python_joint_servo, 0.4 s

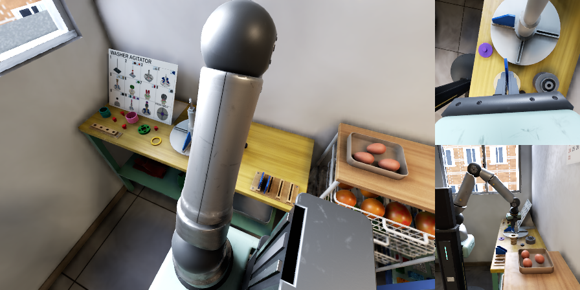R joints 90 22 6 116 23 49 63, 154 -422 142, 32 10 -94, 29 -96 -1, 4. Torso joints 426. Camera -37 80 712, 25 -58 -77, -92 -40 0
arm.servo_j([1.563, 0.387, 0.103, 2.023, 0.403, 0.849, 1.094])
arm.gripper.move(0.004)
torso.move(0.426)

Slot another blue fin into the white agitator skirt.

arm.servo_j([1.435, 0.460, 0.125, 2.003, 0.474, 0.654, 1.425])
arm.gripper.move(0.000)
